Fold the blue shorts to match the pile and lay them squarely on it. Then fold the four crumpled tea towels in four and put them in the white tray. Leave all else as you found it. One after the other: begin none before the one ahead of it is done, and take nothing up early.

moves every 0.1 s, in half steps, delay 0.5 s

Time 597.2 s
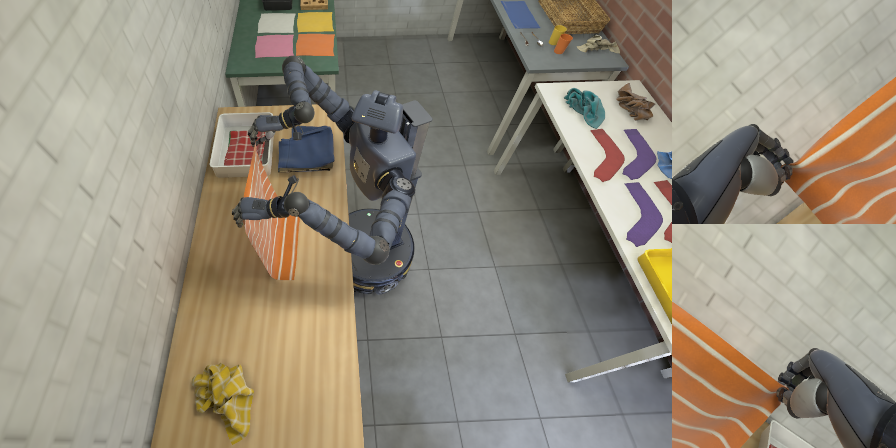C558 R422750496450587495414450492000t516549621i522557625m504553624r487551622l472553609e456727580 L421750413451587505586550491000t515454622i522442626m504447624r488450622l473448610e531764391

R457546501e480526504 L458546499
R459546502e480526504 L460548500
R459546502e481526502 L459548502
R460548500e482526500 L459546502
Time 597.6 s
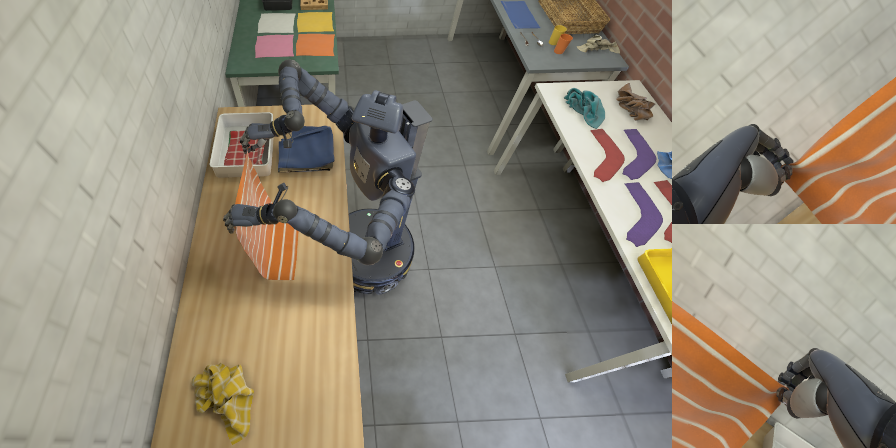C558 R414758496450587495414450492000t516549621i522557625m504553624r487551622l472553609e452732581 L413758414451587505586550491000t515454622i522442626m504447624r488450622l473448610e525768392

R460548500e484526501 L459546502
R459546502e484526501 L460546500
R459546502e484526501 L460548500
R459548502e485526499 L459546502
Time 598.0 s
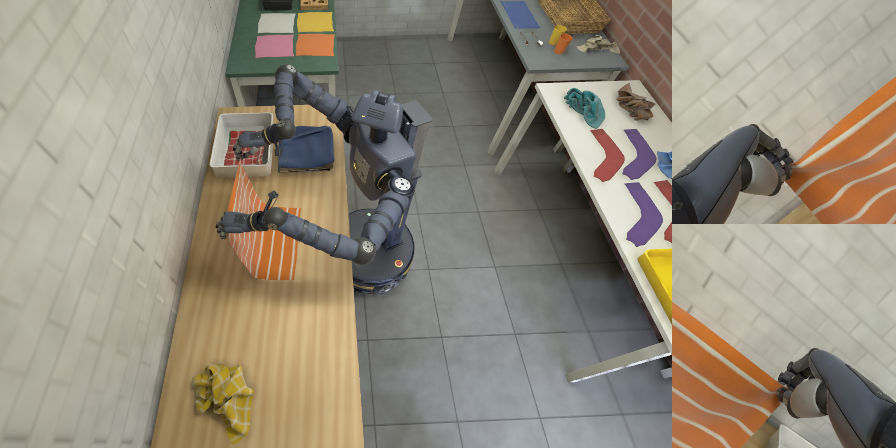C558 R405768496450586495414450492000t516549621i522557625m504553624r487551622l472553609e447738582 L404769414451587505586550491000t515454622i522442626m504447624r488450622l473448610e520772395

R459546502e486526497 L459548502
R459546502e486526497 L459544502
R460546500e486526497 L460546500
R460546500e487526496 L460546500
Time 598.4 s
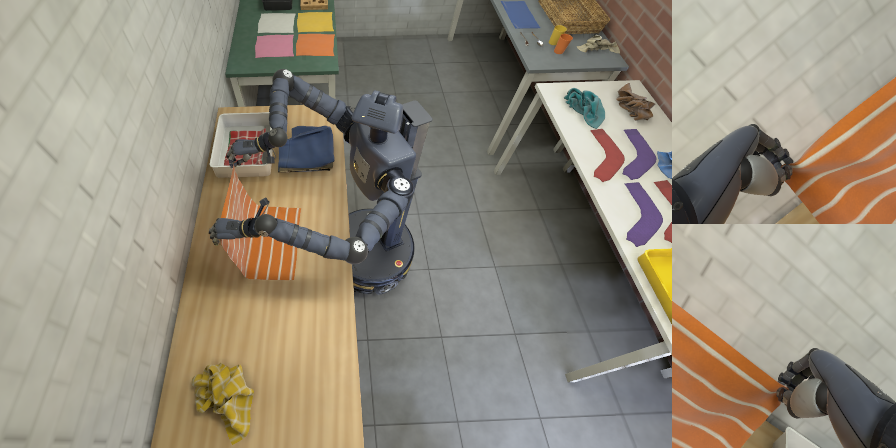C558 R396779496450587495414450492000t516549621i522557625m504553624r487551622l472553609e444744581 L395779414451587505586550491000t515454622i522442626m504447624r488450622l473448610e514776398

R460546500e487526494 L457548501
R460546500 L459544502
R468538502 L468536502
R477526502 L478526500
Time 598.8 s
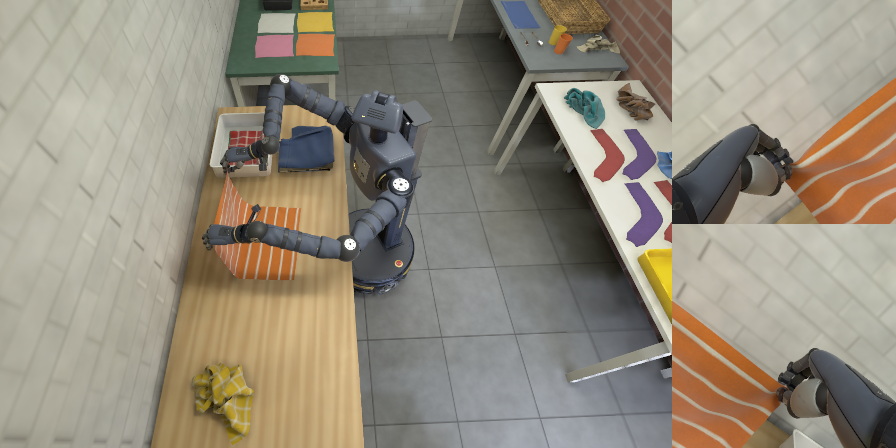C558 R387789496450587495414450492000t516549621i522557625m504553624r487551622l472553609e441749581 L386789414451587505586550491000t515454622i522442626m504447624r488450622l473448610e507780403

R488510501 L489512499
R498502499
L502498501
hold
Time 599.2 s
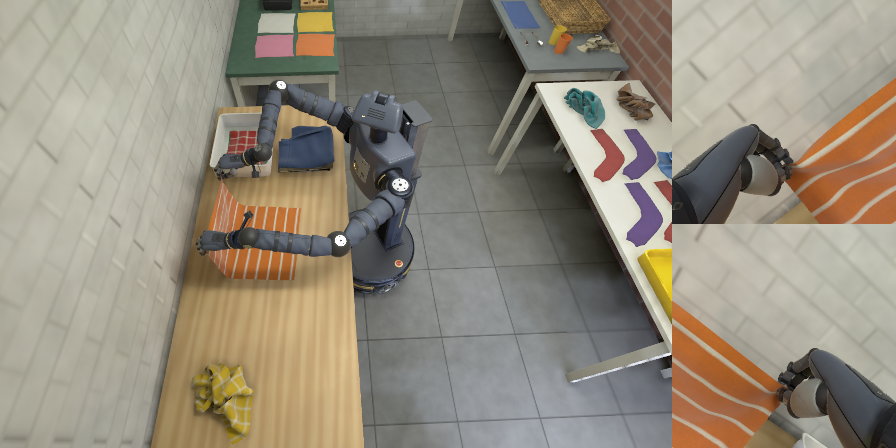C558 R378799496450587495414450492000t516549621i522557625m504553624r487551622l472553609e438755579 L377799414451587505586550491000t515454622i522442626m504447624r488450622l473448610e500784409

hold
hold
hold
R503500499
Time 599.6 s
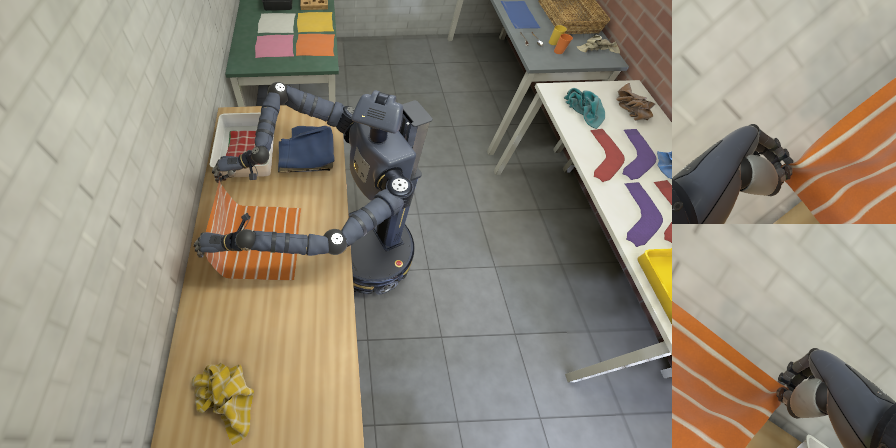C558 R377800496450586495414450492000t516549621i522557625m504553624r487551622l472553609e438756579 L376800414450587505586550491000t515454622i522442626m504447624r488450622l473448610e499785411

hold
hold
hold
hold
hold
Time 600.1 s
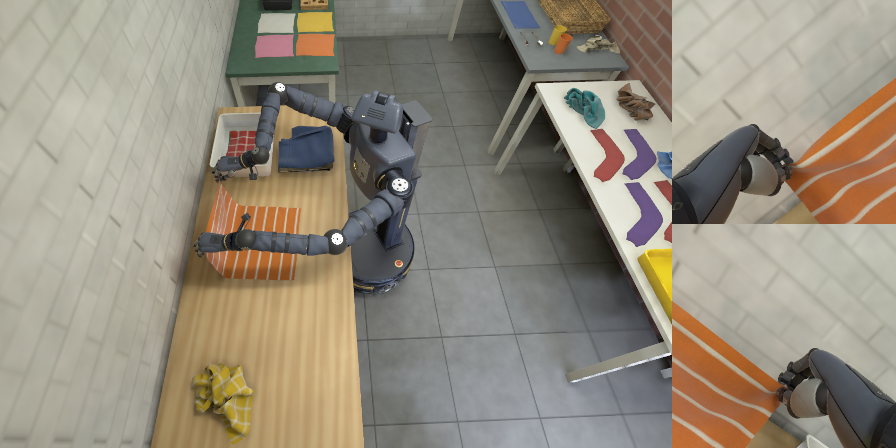C558 R377800496450586495414450492000t516549621i522557625m504553624r487551622l472553609e438756579 L376800414450587505586550491000t515454622i522442626m504447624r488450622l473448610e499785411

R512498499 L506498496
R523496498500502500500 L516498495500502500500
R538496496500504500500 L528498494500504500500
R547498495500506500500e504486488 L536498491502506501500
R554502495e504486491 L543502490
R553508497e503490495 L548508493e548502457
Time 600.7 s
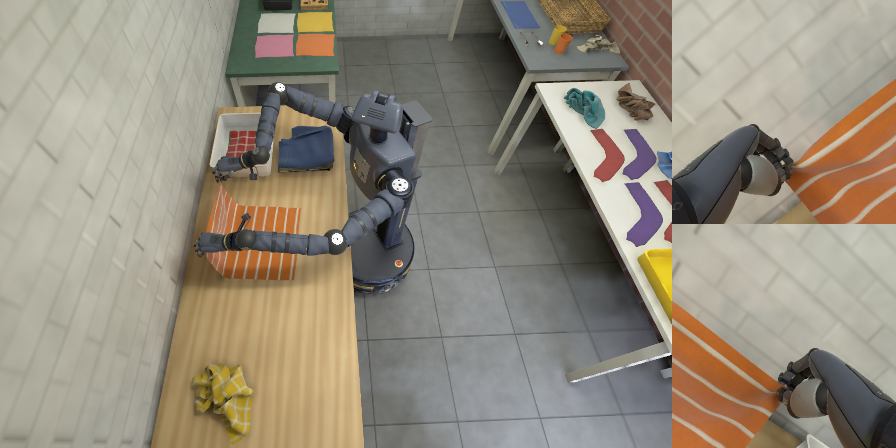C558 R379800496450586495414450492000t516549621i522557625m504553624r487551622l472553609e438756579 L377800414450587505586550491000t515454622i522442626m504447624r488450622l473448610e499785411

R550512498501500498500 L550514498
R547516499 L550516498
R547520499 L550522498
R548522497 L548522497500500500500
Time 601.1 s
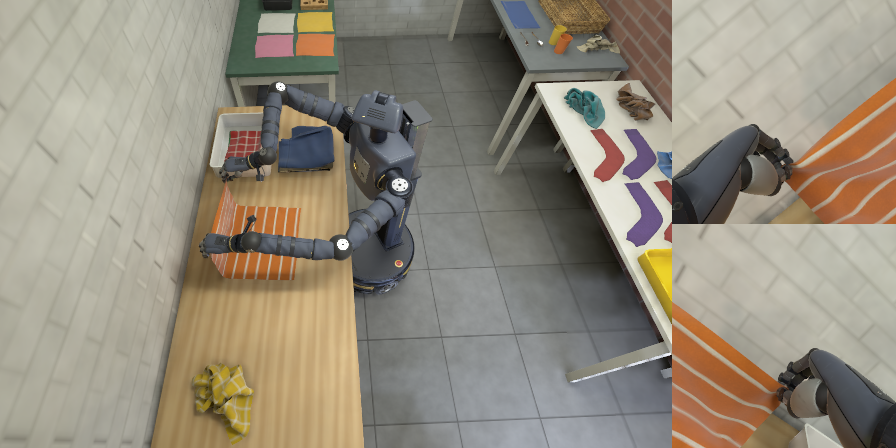C558 R387800495450586496414450495000t516549621i522557625m504553624r487551622l472553609e438754577 L384800412450586507586550489000t515454622i522442626m504447624r488450622l473448610e506787404

R547524496499500502500 L547526496501500503500
R546526498500500504500e497502479 L547528496
R545530500500500504500e498502477 L544530497500500504500
R543532499500500504500 L541532498500500504500
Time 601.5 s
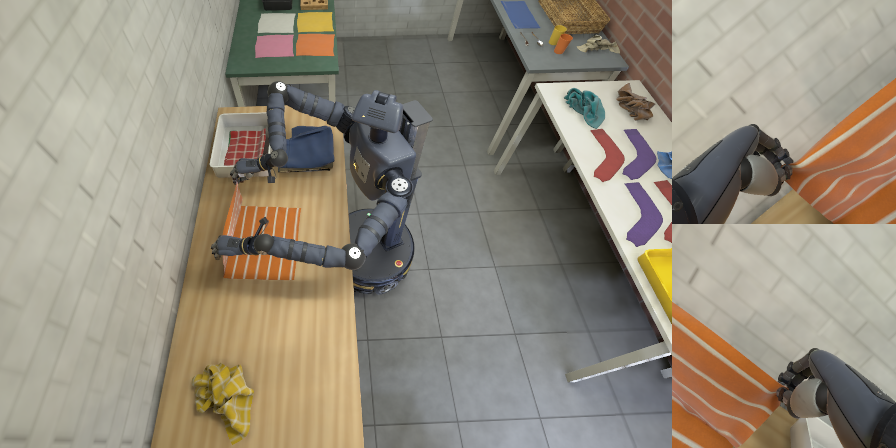C558 R399804495450587497414450494000t516549621i522557625m504553624r487551622l472553609e438754576 L395804412450586507586551489000t515454622i522442626m504447624r488450622l473448610e517788396

R541534498 L541534498
R541534498501502503500 L539534497501500503500
R541536498500502504500 L538536499502500505500
R541536498500500504500 L537536498
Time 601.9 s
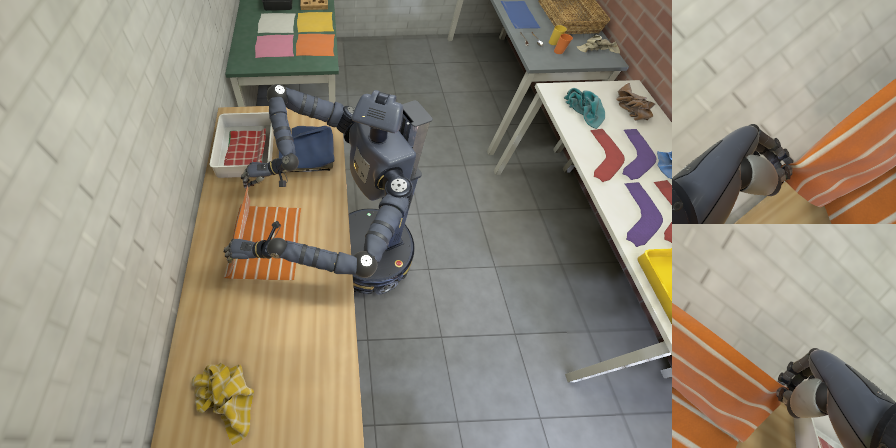C558 R408809494448585496415448495000t516549621i522557625m504553624r487551622l472553609e438754572 L404809412448585507584553489000t515454622i522442626m504447624r488450622l473448610e527792390

R541536498500500504500 L537536498501502503500
R540536500500500504500e497518461 L538534499500502504500
R540534500500500504500 L539534497500500504500
R541534498500500504500 L539534497502500505500
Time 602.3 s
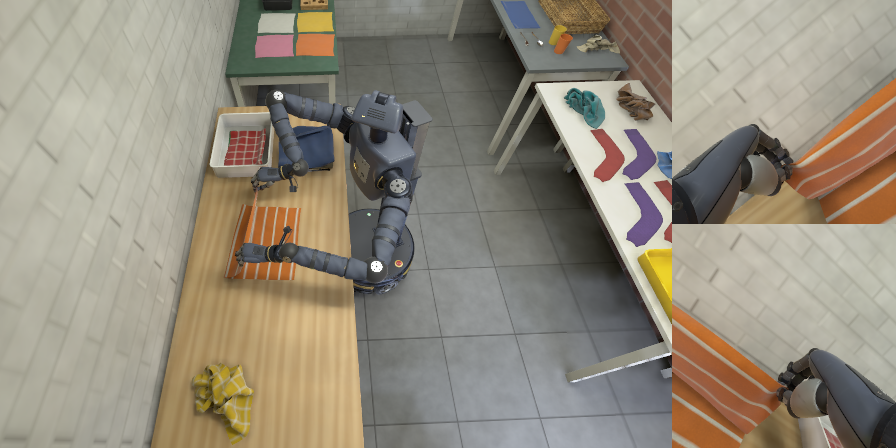C558 R416816494445584497416445495000t516549621i522557625m504553624r487551622l472553609e436758566 L412816411445583507583555490000t515454622i522442626m504447624r488450622l473448610e536797387

R542534496500500504500e502526452 L539536497502500505500
R541536498500500504500e510504440 L539536497500500504500
R541534498500500504500e525480423 L541534498500500504500
R541534498500500504500e533470416 L541534498502500505500
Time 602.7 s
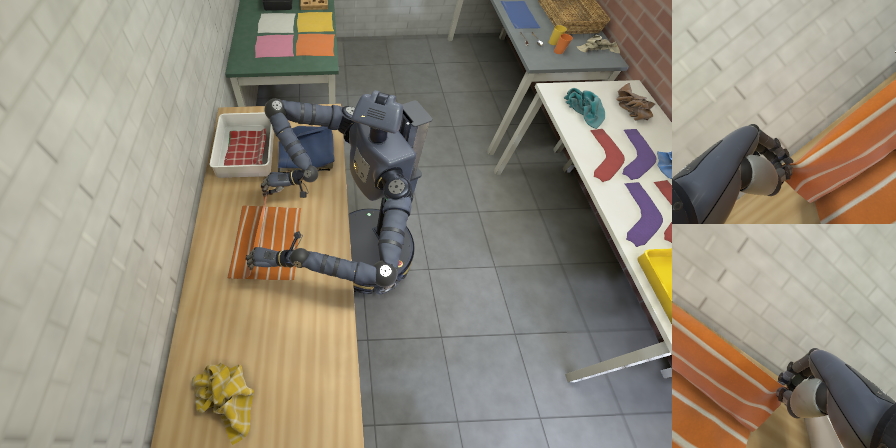C558 R425824494443582496418442495000t516549621i522557625m504553624r487551622l472553609e435763557 L420824411443582507581558489000t515454622i522442626m504447624r488450622l473448610e545801386

R543534499500502504500e539476412 L539536497502500505500
R541534498500502504500e544486412 L538534499500500504500
R541534498500500504500e546494416 L538534499500500504500
R541534498500500504500e549502419 L539534497500500504500
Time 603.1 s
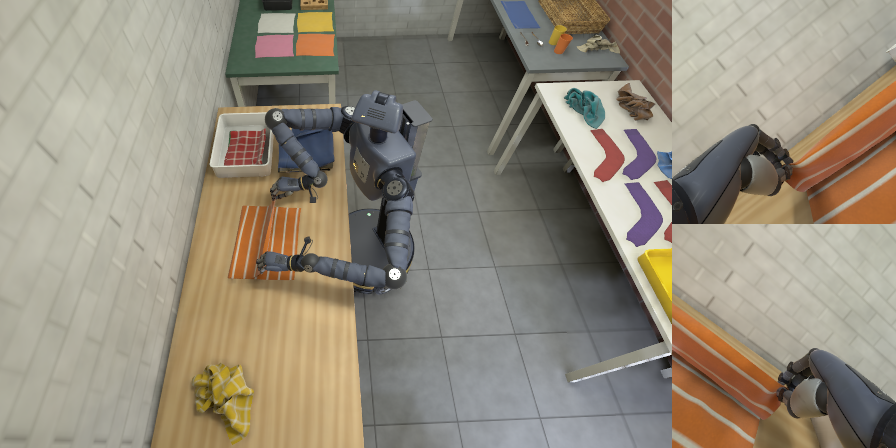C558 R434831493440580496420440495000t516549621i522557625m504553624r487551622l472553609e438764544 L429831411440579508579561490000t515454622i522442626m504447624r488450622l473448610e554805386

R543532499502500505500e552508423 L541534498502500505500
R541530498502500505500e553514430 L539534497502500505500
R532526498e541516449 L532528498
R521518497e527512469 L522518500499500502500
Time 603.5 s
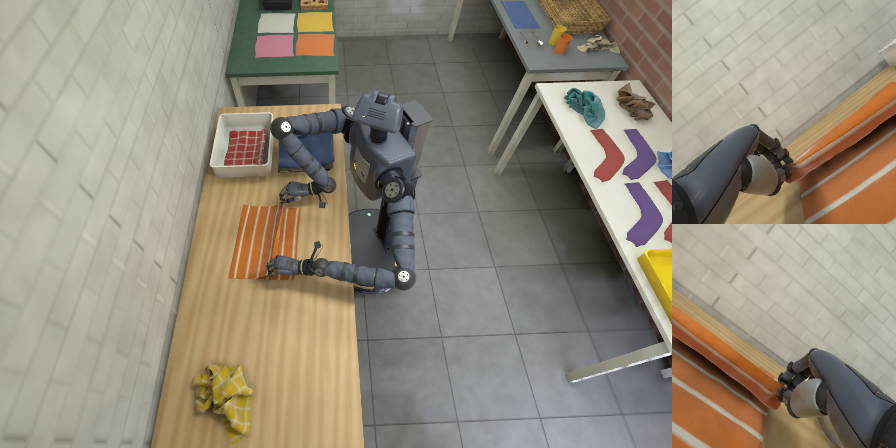C558 R444840493436577495423436495000t516549621i522557625m504553624r487551622l472553609e447761526 L438840410436577508576564490000t516454622i522442626m504447624r488450622l473448610e564810387

R511510501 L511510501
R504504502
hold
hold
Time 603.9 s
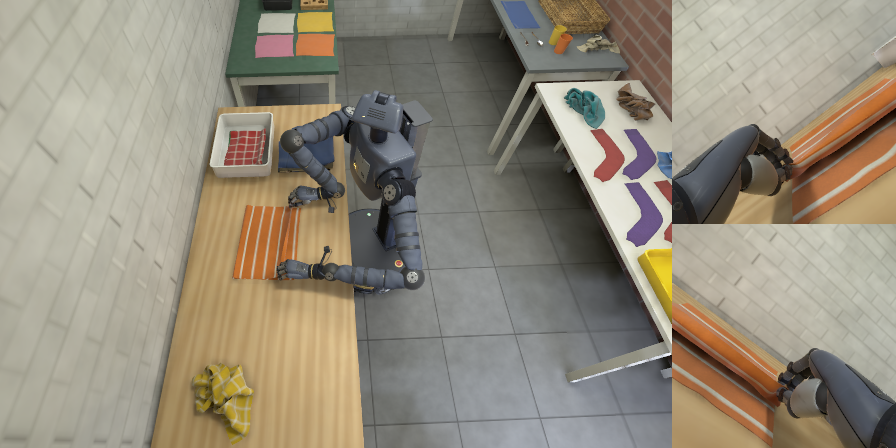C558 R451845492434575496425434495000t516549621i522557625m504553624r487551622l472553609e457763512 L445846410434575509574567491000t516454622i522442626m504447624r488450622l473448610e572815389

hold
hold
R504500502 L504500500
R506500501 L506500501
R509500500499500497500 L507500499
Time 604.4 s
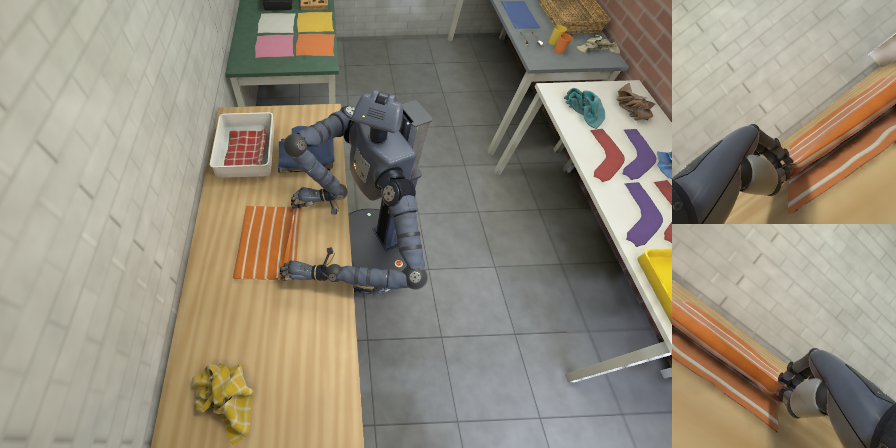C558 R452846492434575496425434495000t516549621i522557625m504553624r487551622l472553609e459764510 L447847410434574508574567490000t516454622i522442626m504447624r488450622l473448610e574816390

R509500500500498496500 L507500499
R508500502 L507500499502500501500
R507500504499500497500 L506500501
R505500503500500496500t502509495i498491496m500501499r500506501l499505501 L504500500t502488494i499511495m501499499r500494501l499494500
R504500502500498496500t500488502i498505500m500512501r500511500l499514501e487502512 L503500499t500509501i499496499m500488501r500489500l499489500
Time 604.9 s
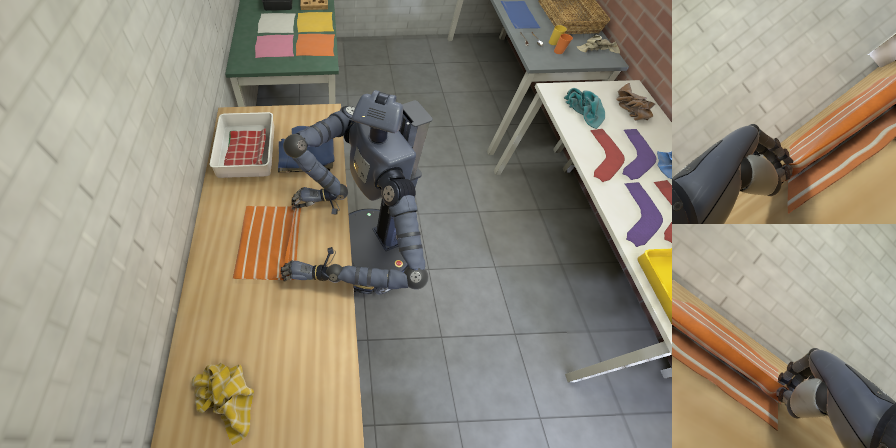C558 R454846492435576496424435495000t516549621i522557625m504553624r487551622l472553609e459765510 L448847410434574508574567490000t516454622i522442626m504447624r488450622l473448610e575816390

R503498504500498496500t499473503i499515500m500516501r500523501l499519500e487502513 L503498499t499524502i499486499m500487501r500478501l499482500
R503498504500498496500t500470504i499516500m500515501r500518500l501513499e487502513 L503498499t500527503i499485500m500484502r500483500l500483500
R501498503501498494500t500477502i499515500m500515501l501508499e488500514 L504498500m500489501
R502500501501498494500t500491501i500506500m500507501l501506499e486502515 Lt500508500i500496500r500495499l501493499
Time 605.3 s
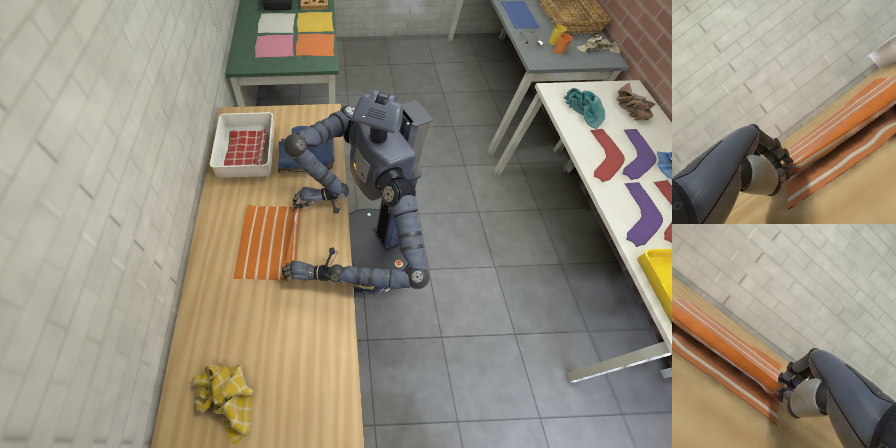C558 R455847492437578495423437494000t516549621i522557625m504553624r487552622l472553610e458764510 L449847410434574509574567491000t516454622i522442626m504446624r488449622l473447610e576816391

R502498501500498496500t500499500i500501500e483502516 L502498501m500498500
R502500501500498496500i500498500e487504513 L502498501
R501500503499500493500i500498500e488504516 L504498500
R501498503501498494500e487506518
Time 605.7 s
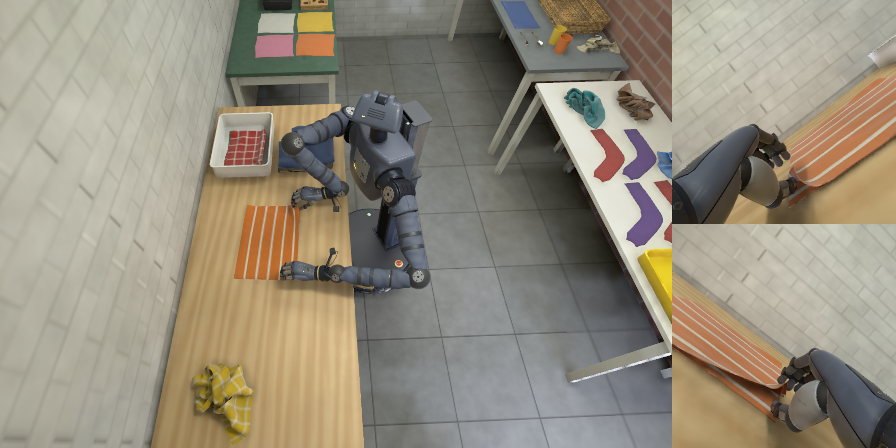C558 R455846493440580495420440493035t515522625i521573625m504570625r487573622l472571609e456765513 L450847409434574509574567491035t515478624i521427625m504429625r488429622l472427610e577816390

R502498501500498496500e486502515 L503498499
R502498501500498496500e488504514 L503498499
Re490504511 L503500499
hold
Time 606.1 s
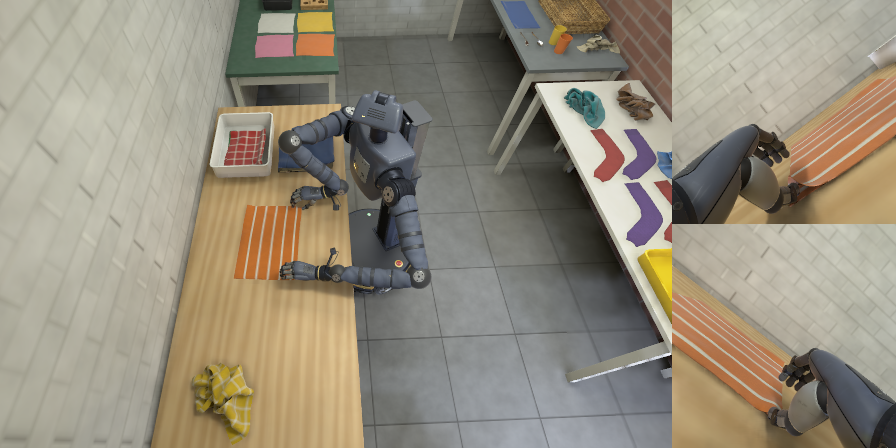C558 R456846493444582494418443492038t515520625i521574625m504574626r487573622l472576609e452765517 L450846409433574509574567491038t515480624i521427625m504427625r487426622l473424609e578815390

hold
hold
R502500505500500496500 L505500498498500499500
R505500512502498492500e486502520 L512498495499500497500
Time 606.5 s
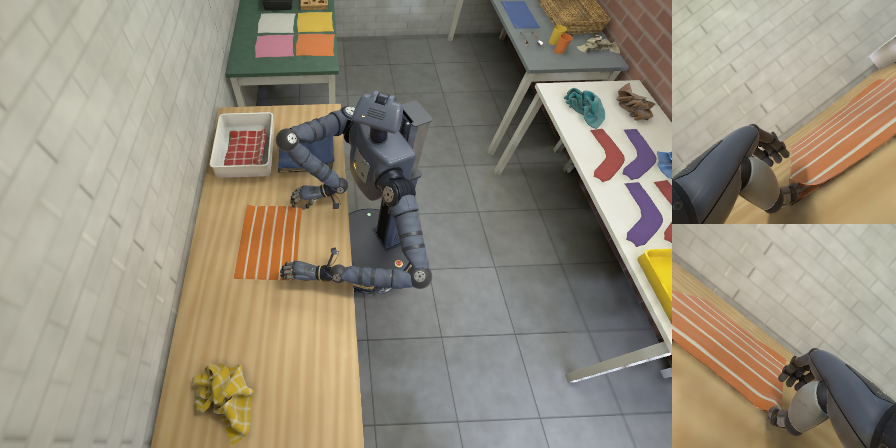C558 R456846493446584494416446491038t515521625i521573625m504574626r487573622l472576609e450766520 L451846409434574509574567491038t515480624i521427625m504427625r487426622l473424609e578815390

R510498516501496489500e479502528 L517496493500498496500
R510496521503494486500e480500535 L521496490498498495500
R508496520504494484500 L521496488498498495500
R507496517502494483500 L520496487499498493500
R504496511501494485500 L517494488499496493500
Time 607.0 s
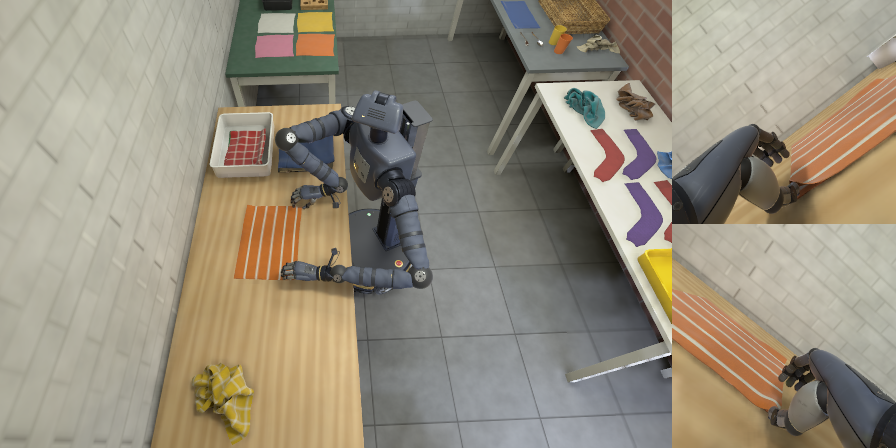C558 R457846494449586494415448490038t515521625i521573625m504574626r487573622l472576609e448766521 L452846408434575509574566491038t515480624i521427625m504427625r487426622l473424609e579814390

R501494507503496486500 L514492489499494493500
R499490506503496486500 L513490491500490491500
R497484505503496486500 L514486489498488490500
R496480503504496484500 L512480490498486490500
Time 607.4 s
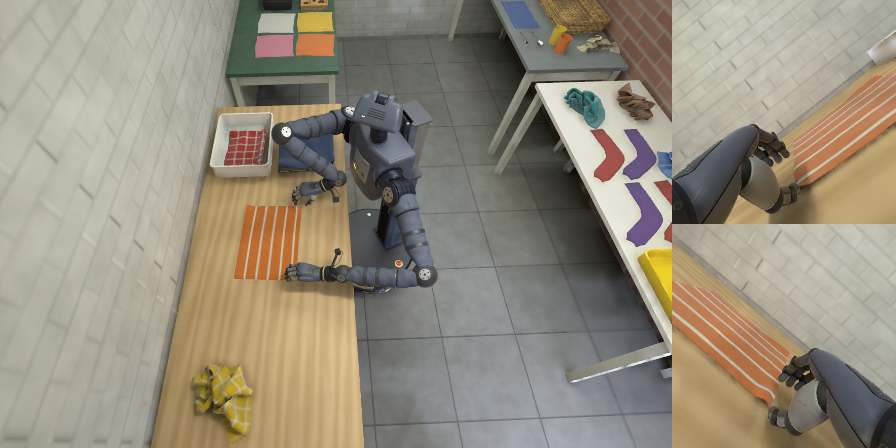C558 R459845498460592493410460485038t515521625i521573625m504574626r487573622l472576609e444765529 L457845406438578507578563492038t515480624i521427625m504427625r487426622l473424609e582809389

R495476502503496486500 L509478491501486489500
R495472502503496486500e499464551 L507476490501488489500
R493470501503496486500 L507474490500488491500
R493470501502496487500 L506474492500488491500
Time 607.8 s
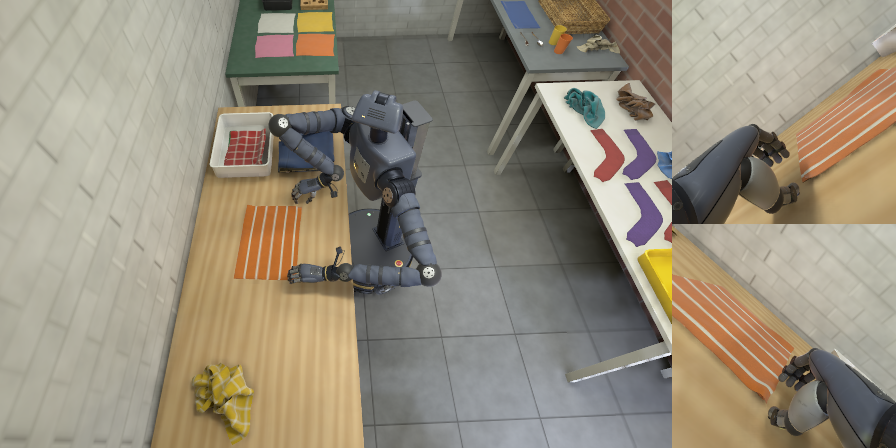C558 R459844499469595494407468482038t515521625i521573625m504574626r487574622l472576609e441760538 L460844404442581502581558496038t515480624i521427625m504427625r487426622l473424609e585805389

R492472503503496490500 L505474494500490491500
R493476501502496492500 L504478496499492493500
R494482499501498494500 L502484496500494496500
hold
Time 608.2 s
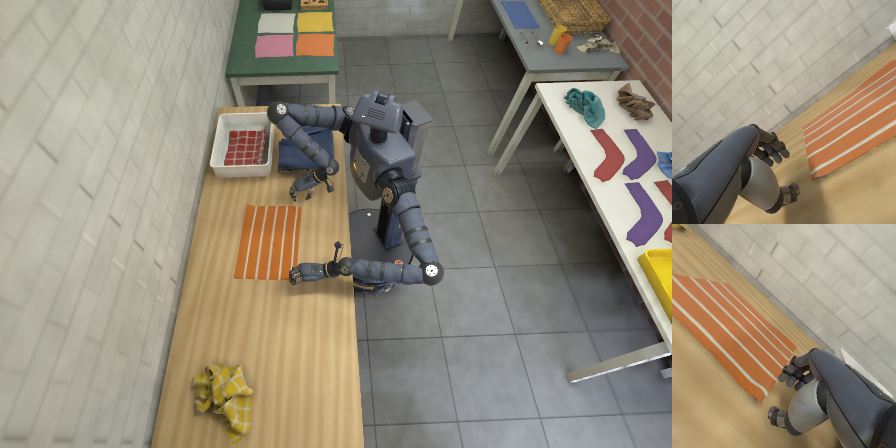C558 R459838500480598496405479478038t515521625i521573625m504574626r487574622l472576609e441753549 L462839401448586497585552505038t515480624i521427625m504427625r487426622l473424609e586801388

R498498499
hold
hold
B500500501
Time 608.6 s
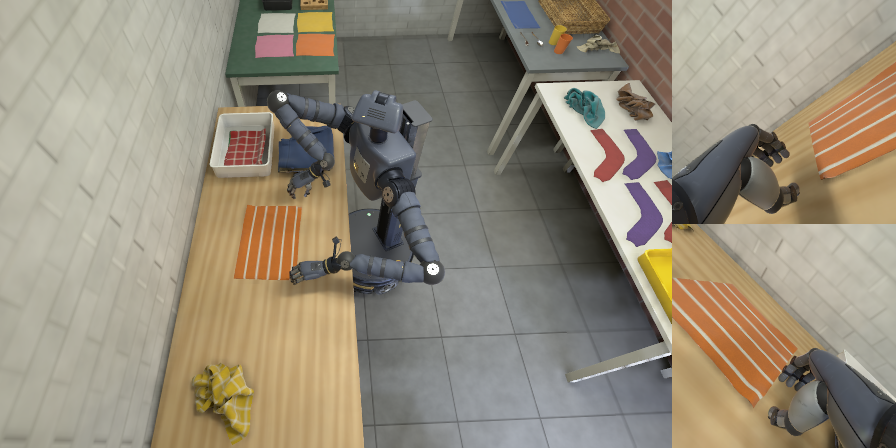C558 R457833500486599496404486476038t515521625i521573625m504574626r487574622l472576609e440749558 L463834400453588494587547511038t515480624i521427625m504427625r487426622l473424609e585799388

B500500511
B500500528
L504500497 B500500546
R504498497 L506500496500498500500 B500500556
B500500558
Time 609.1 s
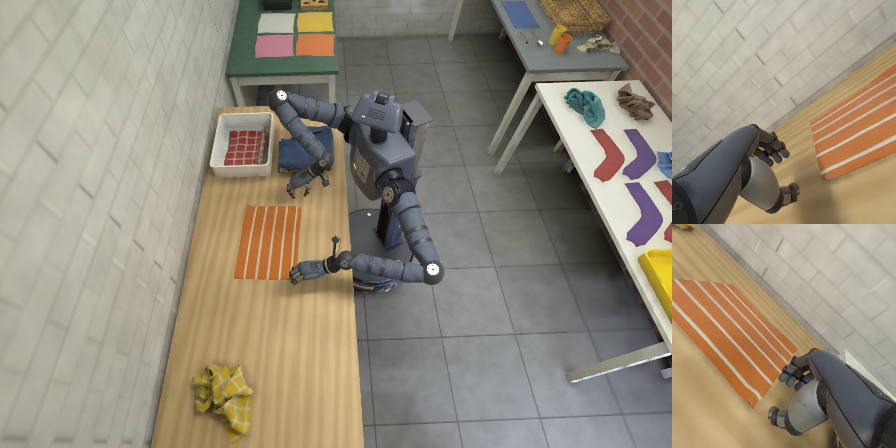C558 R457833500486599497404486476038t515521625i521573625m504574626r487574622l472576609e440749558 L463834400453588494587547511038t515480624i521427625m504427625r487426622l473424609e585799388

B500500550
B500500536
L496498503 B500500517
hold
